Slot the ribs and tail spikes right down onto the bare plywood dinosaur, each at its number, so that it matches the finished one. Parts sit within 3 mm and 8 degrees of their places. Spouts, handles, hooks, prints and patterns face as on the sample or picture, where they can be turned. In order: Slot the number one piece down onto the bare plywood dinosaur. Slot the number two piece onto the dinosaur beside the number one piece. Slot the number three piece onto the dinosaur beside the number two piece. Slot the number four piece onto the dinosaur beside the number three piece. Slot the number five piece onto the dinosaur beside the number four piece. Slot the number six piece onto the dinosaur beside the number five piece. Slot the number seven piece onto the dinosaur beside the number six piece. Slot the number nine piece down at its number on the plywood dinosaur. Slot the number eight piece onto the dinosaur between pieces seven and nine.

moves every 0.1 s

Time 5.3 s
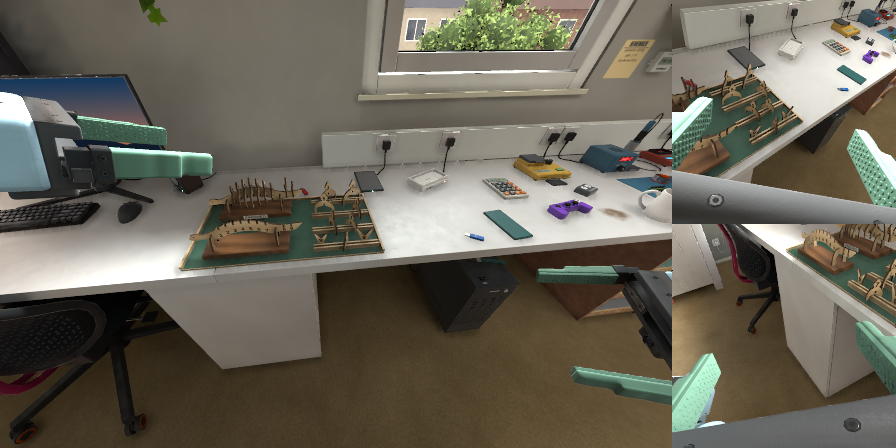C540 R566567283411534529527489596110e631592206 L457526313561537570575500434110e376565259

hold
B502500505
B506500516
B511500532
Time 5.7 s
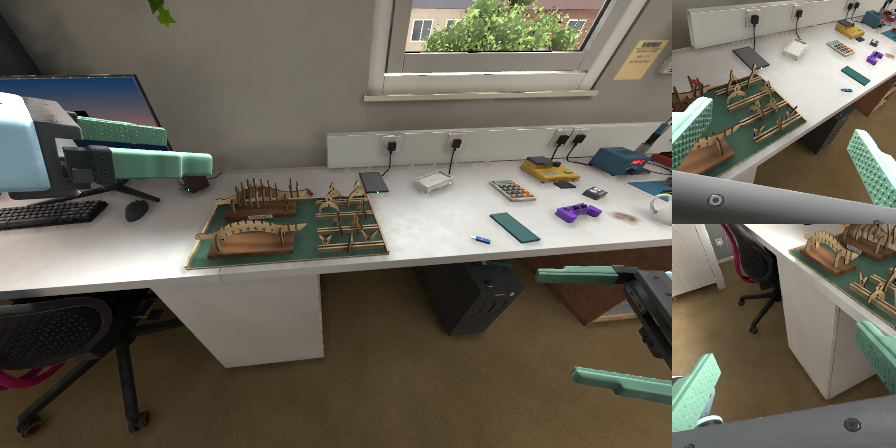C540 R566567283411534529527489596110e631592206 L457526313561537570575500434110e376565259

B517501547
B521501559
B524501567
B526502571
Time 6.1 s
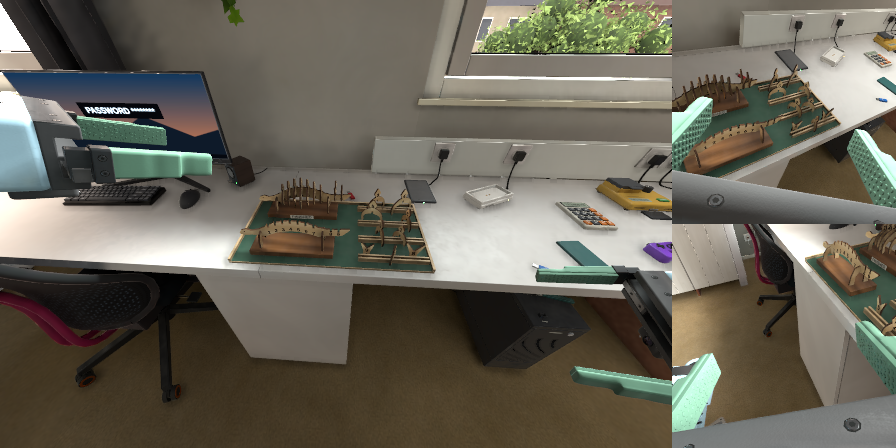C540 R566567283411534529527489596110e631592206 L457526313561537570575500434110e376565259

B526502571
B524502566
B520501558
B516501546
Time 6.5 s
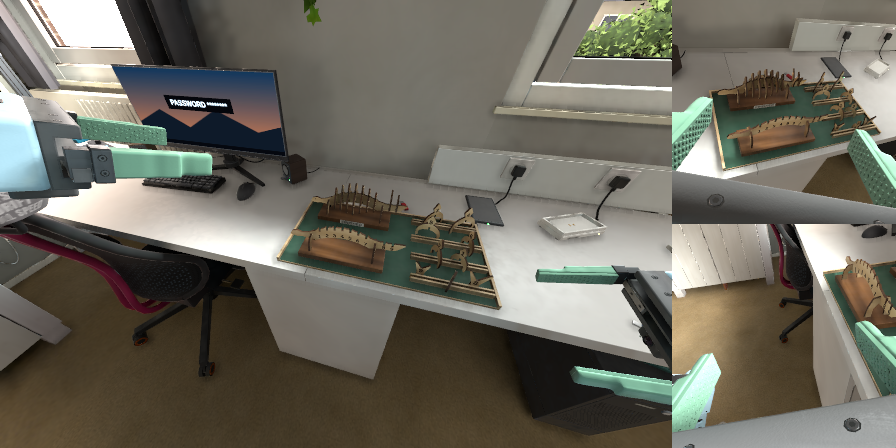C540 R566567283411534529527489596110e631592202 L457526313561537570575500434110e377564260

B511500532
B506500516
hold
hold
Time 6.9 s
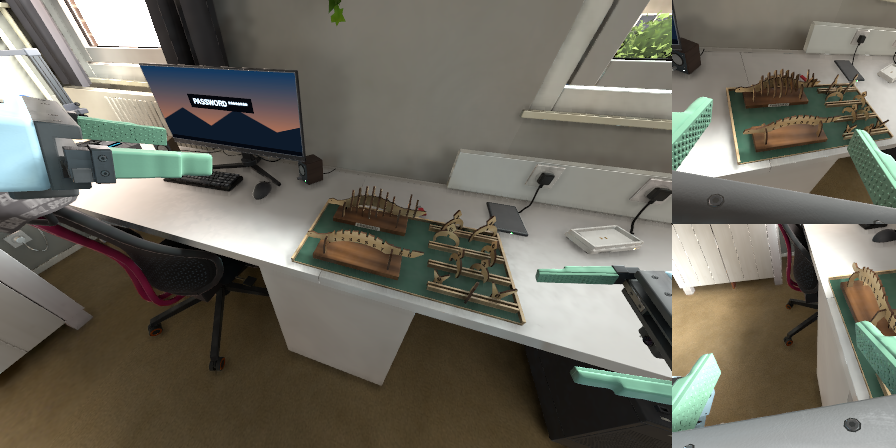C540 R566567283411534529527489596110e631592206 L457526313561537570575500434110e376565259

hold
hold
hold
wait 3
R500500502501500500500
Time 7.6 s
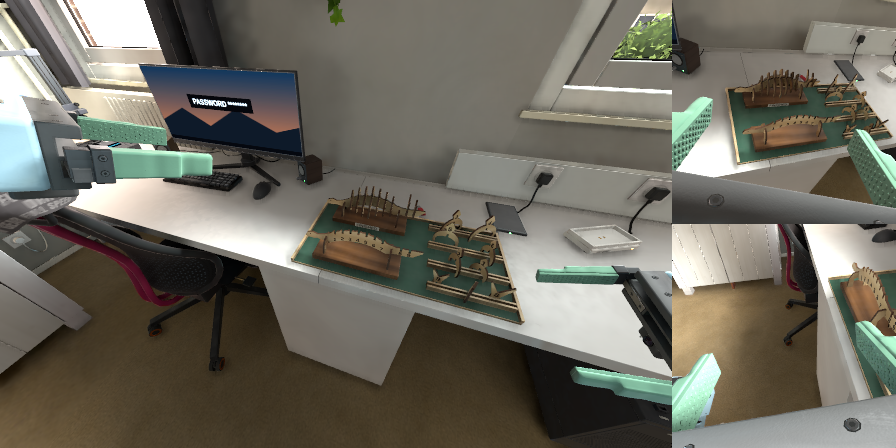C540 R566567283411534529527489596110e631592206 L457526313561537570575500434110e376565259

R500500506503501499500
R501501509505502498500
R501501512506503498500
R501501515508503497500
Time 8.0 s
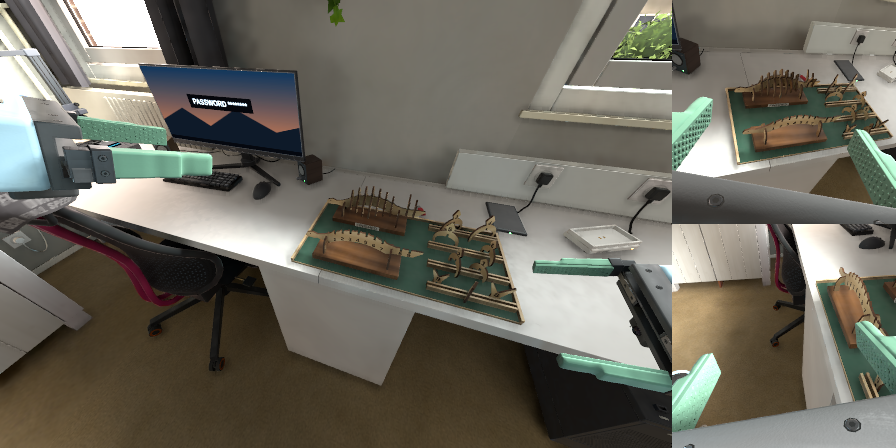C540 R566567287412534534529481594110e631593207 L457526313561537570575500434110e376565259

R502500519510504496500
R503500522511505495500
R503499524513505494500
R503499527515505493500
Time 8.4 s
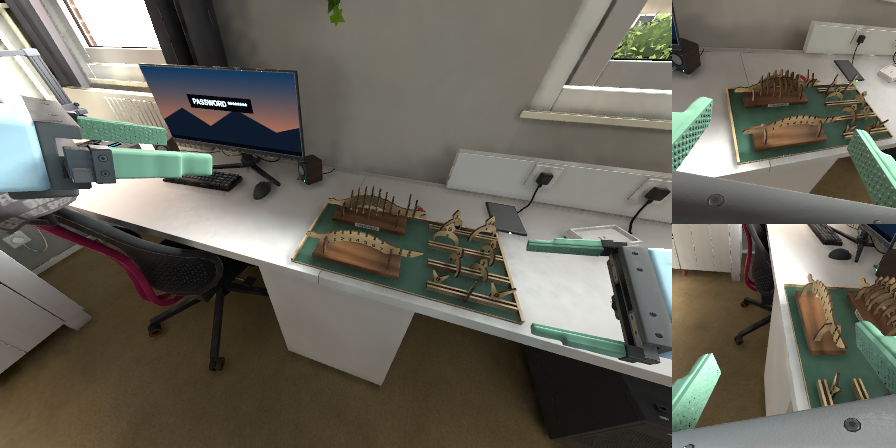C540 R567567297418534546533462587110e631592210 L457526313561537570575500434110e376565259

R504497529517506492500
R506496531519506491500
R506494532521506489500e498503513
R506492533522507488500
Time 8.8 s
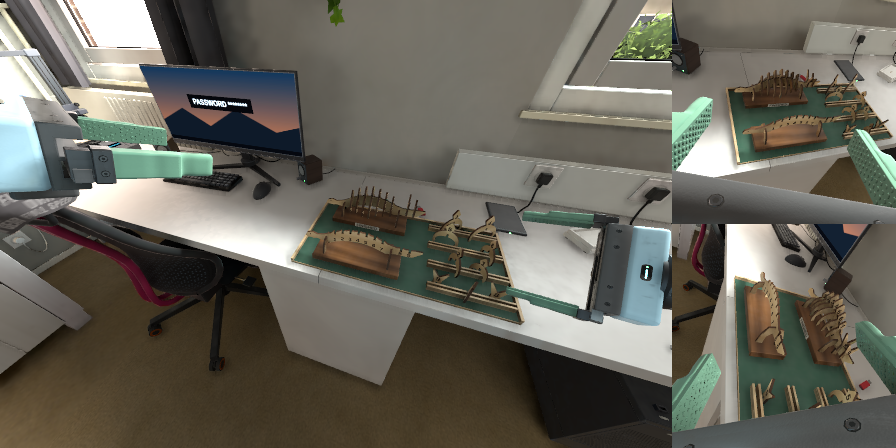C540 R569565310427529562532435568110e631593216 L457526313561537570575500434110e376565259

R506489534524507487500
R507486533526507485500
R507483532527507483500
R506480531528507481500
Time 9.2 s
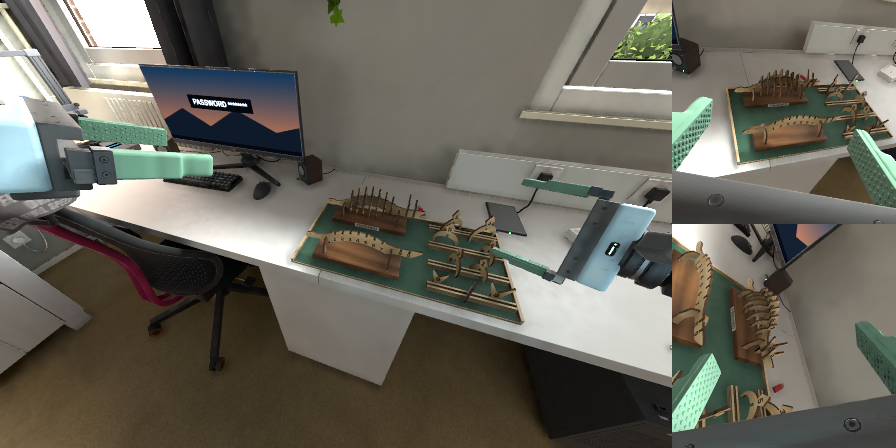C540 R572560323438519576521411540110e631593222 L457527313561537570575500434110e376565259

R504476529530507479500e502495517
R503473526531507478500e502494517
R501469523532507476500e502494517
R498466519534507475500e500494518
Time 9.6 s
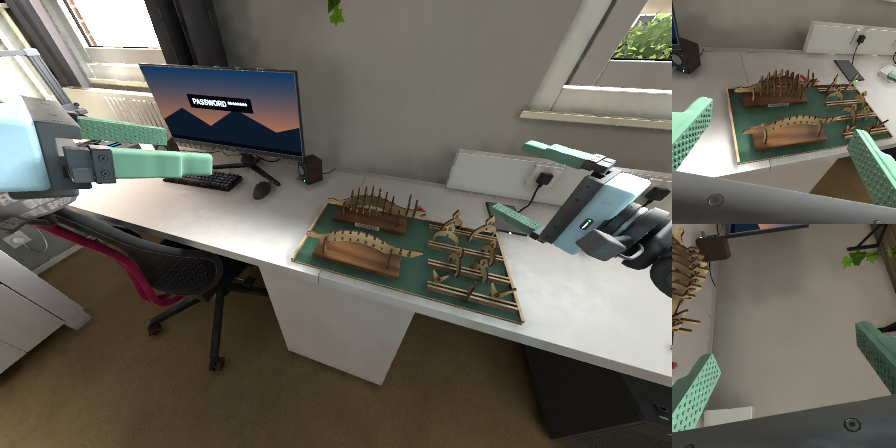C540 R573548334450500587491401494110e632590230 L457526313561537570575500434110e376565259

R495463514536507473500e501493517
R493461510537507471500e502490517
R490458505538507470500e503487518
R486456499540507468500e503485518
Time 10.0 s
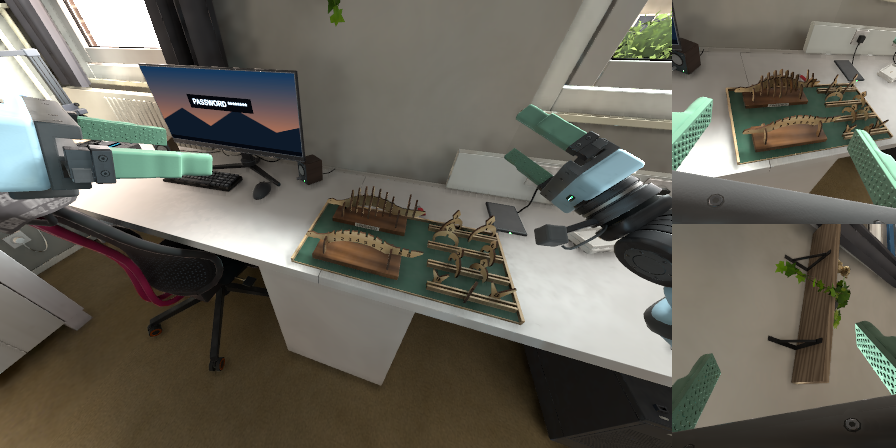C540 R570531339453472584450430449110e633585238 L457526313561537570575500434110e376565259

R483457494542507466500e504482517
R481458489544507465500e506477516
R479463484545507463500e508474514
R479470481545507462500e508471512
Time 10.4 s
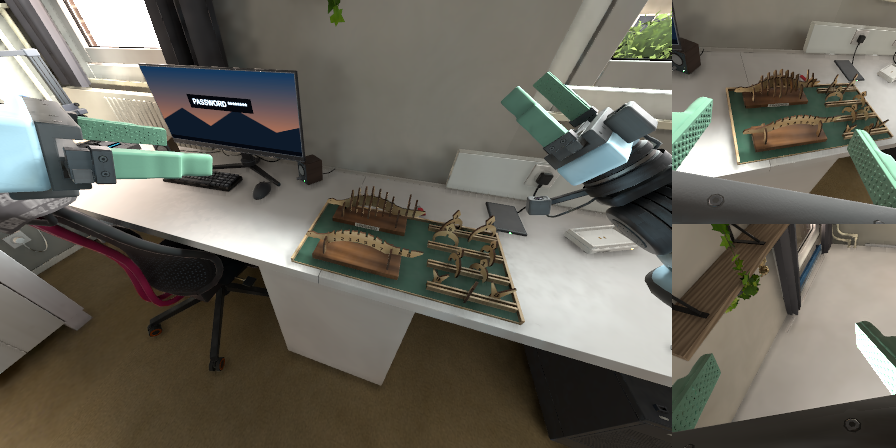C540 R560512334438451561425514435110e635576245 L457526313561537570575500434110e376564259

R478478479546507459500
R480489479545506459500
R482502481541504460500
R486513485536503461500
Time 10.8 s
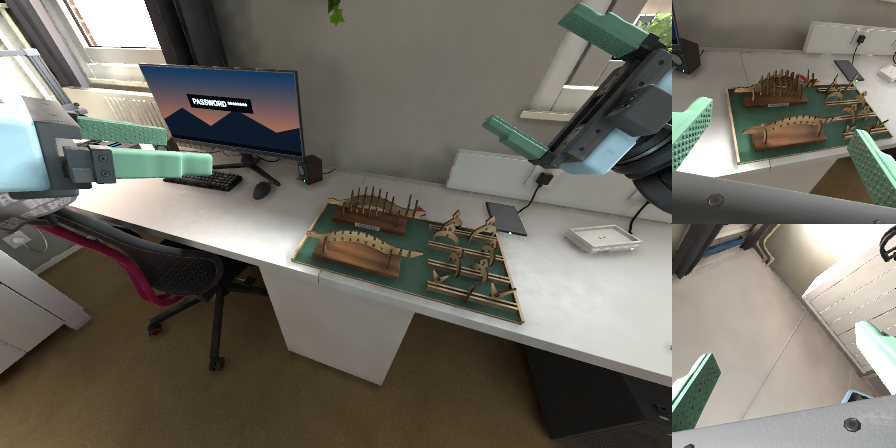C540 R552509325414465537454585475110e639563247 L457526313561537570575500434110e376565259

R489523489532502462500
R493530493528501463500
R497534496523500464500
R501537499520500466500e503483498
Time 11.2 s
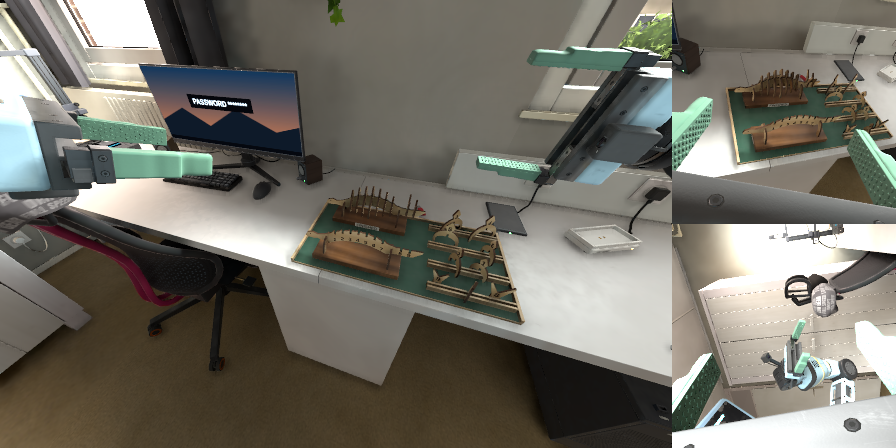C540 R550522323405501531506599513110e641554247 L457526313561537570575500434110e376565259

R505538502518500467500e502485499
R509538504515500468500e501488500
R513537507513500470500e501490500
R517534508512501472500e501490499
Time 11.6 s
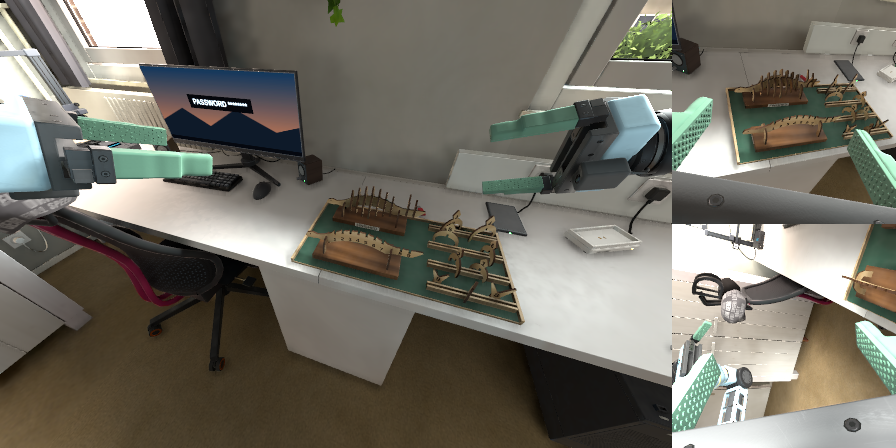C540 R554539325414536535548581534110e641549246 L457526313561537570575500434110e376564259

R520530508511501473500e501493499
R522527509509501474500e501492499
R525524510508502475500e500492500
R526520510508503477500e501493498
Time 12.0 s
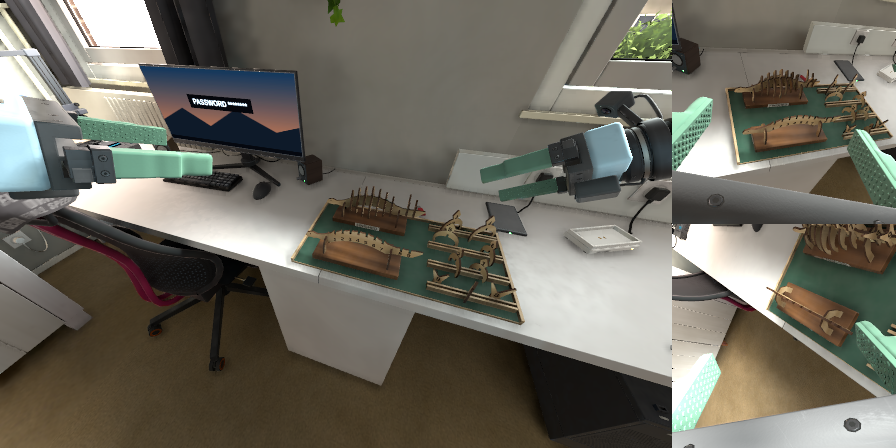C540 R564550329433560544574552542110e642546246 L457526313561537570575500434110e376565259

R527517509507503478500e501495498
R527513508505503480500e500495500
R526510507504503482500e500495500
R524508507504503484500e501497498
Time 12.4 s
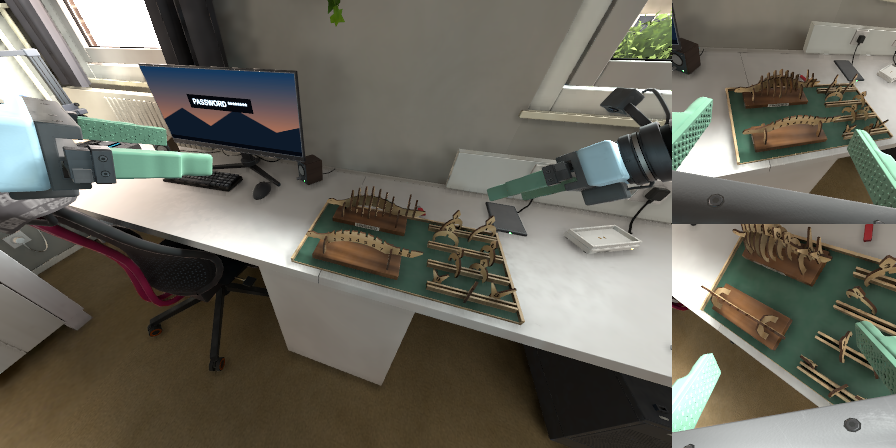C540 R574555332452572551586528542110e642543245 L457526313561537570575500434110e376565259

R523506506504503485500e500496500
R521505505503502487500e500495500
R518503504503502489500
R515502503502502491500
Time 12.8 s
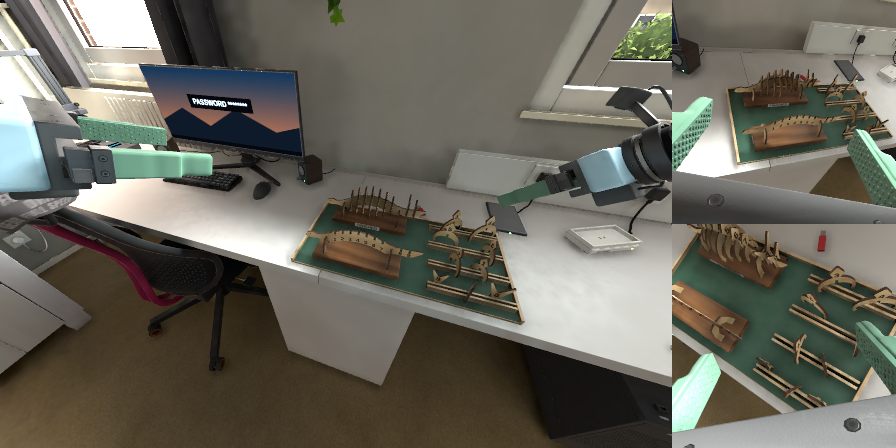C540 R584557334470577556591507540110e642542244 L457526313561537570575500434110e376565259

R512501503501502493500
R509501502501502495500
R505500501501501497500
R503500500
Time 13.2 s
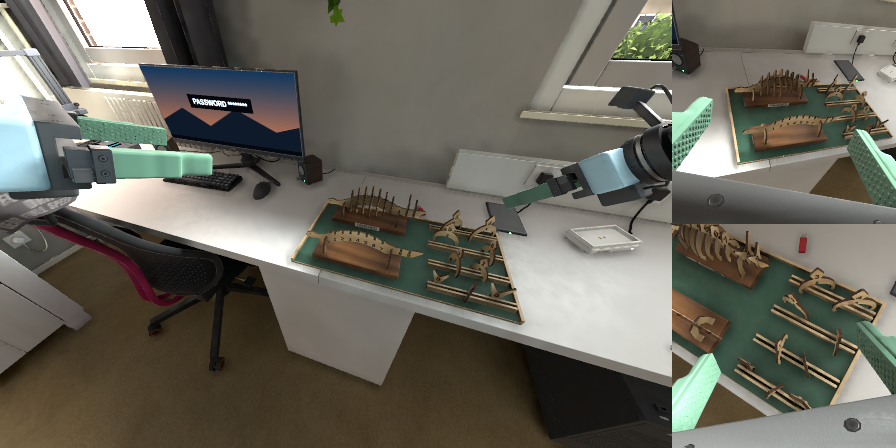C540 R587557335476578558592500538110e642542244 L457526313561537570575500434110e376565259

hold
hold
hold
R499513500500500500460 L495500502
R499526500500500500460 L490500503
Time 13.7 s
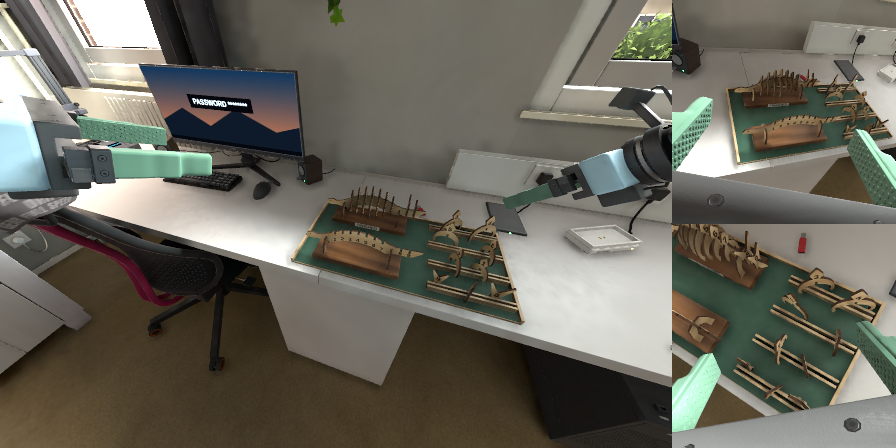C540 R587558335476578558592500538110e643542244 L457526313561537570575500434110e375565258

R500540500500500500460 L484500505
R500548500500500500460 L481501507
R500551500500500500460 L478500508
R500549500500500499470 L479500507
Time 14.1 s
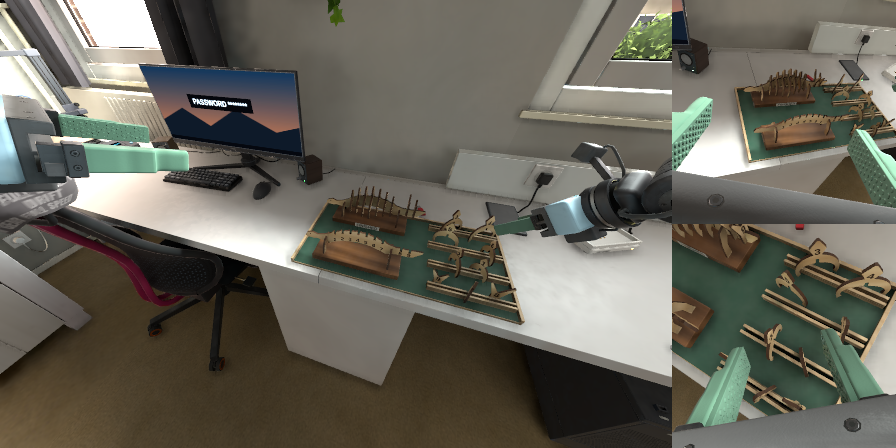C540 R587578335476578558592500538051e644545240 L449526316561537570575500434110e372566254

R500541500 L482500506
R500530499 L487500504
R500516499 L493500502
hold
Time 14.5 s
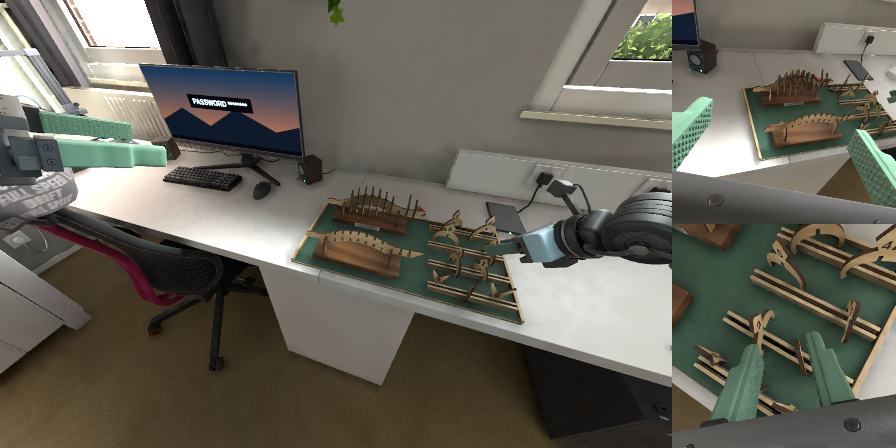C540 R587592335476578558592500538036e644547239 L443526318561537570575500434110e370566251

R500500500
hold
R501501501
R504509503
R506519505500499501490
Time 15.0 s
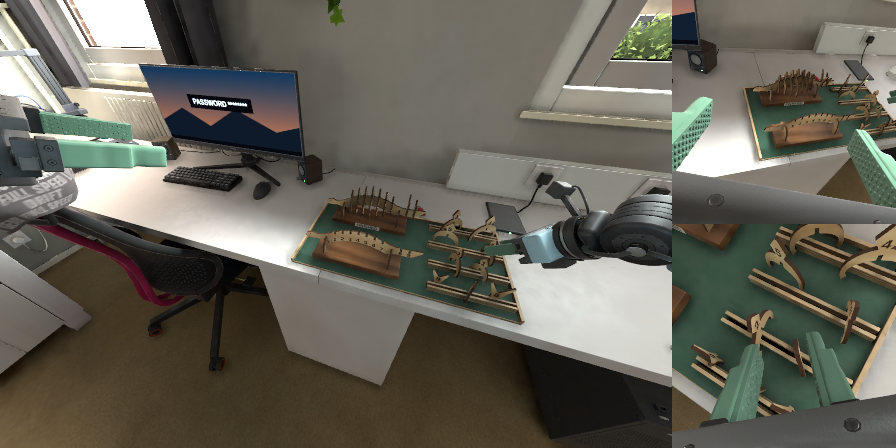C540 R587592335476578558592500538036e644548240 L443526318561537570575500434110e370566251

R505527504
R502530502
R500525500e500501502
R500517499
